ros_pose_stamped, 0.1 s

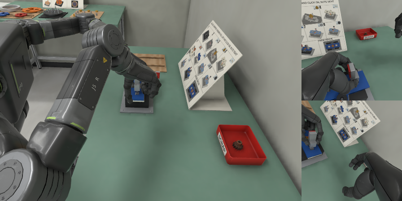R 482 -209 187, 0 0 -100, 96 28 0, 56, tips 15 12 125, 24 82 125, 6 82 125, -10 40 66, -21 39 59. L 508 -25 107, -10 -56 -82, -98 22 -2, 16, tips 14 -30 124, 23 -61 125, 7 -61 125, -10 -43 56, -22 -42 51. Base. Camera 378 -688 557, 22 76 -62, 97 -24 4
right_pose: {position: {x: 0.4816, y: -0.2095, z: 0.1872}, orientation: {x: -0.602, y: -0.799, z: -0.002, w: 0.001}}
right_gripper: {position: 0.0555}
right_thumb: {thumb_x: 0.0147, thumb_y: 0.0115, thumb_z: 0.1246}
right_index: {index_x: 0.0239, index_y: 0.0822, index_z: 0.1253}
right_middle: {middle_x: 0.0059, middle_y: 0.0818, middle_z: 0.1251}
right_ring: {ring_x: -0.0100, ring_y: 0.0403, ring_z: 0.0657}
right_little: {little_x: -0.0212, little_y: 0.0394, little_z: 0.0592}
left_pose: {position: {x: 0.5076, y: -0.0253, z: 0.1065}, orientation: {x: 0.595, y: -0.747, z: 0.195, w: 0.224}}
left_gripper: {position: 0.0160}
left_thumb: {thumb_x: 0.0142, thumb_y: -0.0302, thumb_z: 0.1240}
left_index: {index_x: 0.0232, index_y: -0.0609, index_z: 0.1249}
left_middle: {middle_x: 0.0067, middle_y: -0.0615, middle_z: 0.1252}
left_ring: {ring_x: -0.0103, ring_y: -0.0431, ring_z: 0.0557}
left_little: {little_x: -0.0218, little_y: -0.0416, little_z: 0.0507}
base: {forward: 0.0000, left: 0.0000, turn_left: 0.000}

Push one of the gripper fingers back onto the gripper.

right_pose: {position: {x: 0.4816, y: -0.2094, z: 0.1871}, orientation: {x: -0.602, y: -0.799, z: -0.001, w: 0.001}}
right_gripper: {position: 0.0557}
right_thumb: {thumb_x: 0.0146, thumb_y: 0.0115, thumb_z: 0.1245}
right_index: {index_x: 0.0238, index_y: 0.0826, index_z: 0.1252}
right_middle: {middle_x: 0.0058, middle_y: 0.0819, middle_z: 0.1251}
right_ring: {ring_x: -0.0100, ring_y: 0.0402, ring_z: 0.0657}
right_little: {little_x: -0.0209, little_y: 0.0395, little_z: 0.0593}
left_pose: {position: {x: 0.5077, y: -0.0257, z: 0.0953}, orientation: {x: 0.594, y: -0.748, z: 0.194, w: 0.224}}
left_gripper: {position: 0.0012}
left_thumb: {thumb_x: 0.0169, thumb_y: -0.0590, thumb_z: 0.1121}
left_index: {index_x: 0.0212, index_y: -0.0468, index_z: 0.1193}
left_middle: {middle_x: 0.0049, middle_y: -0.0456, middle_z: 0.1172}
left_ring: {ring_x: -0.0106, ring_y: -0.0435, ring_z: 0.0555}
left_little: {little_x: -0.0214, little_y: -0.0416, little_z: 0.0507}
base: {forward: -0.0002, left: -0.0001, turn_left: 0.000}
